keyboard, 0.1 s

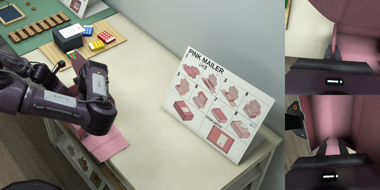R -222 1218 1037, -7 99 9, 75 -1 66, 39. L -336 1250 1200, 39 86 32, 64 -1 -77, 9. Base. Camera 2090, 0 73 69, 100 0 0

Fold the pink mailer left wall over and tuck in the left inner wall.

R> z2 L> a1 f2 x9
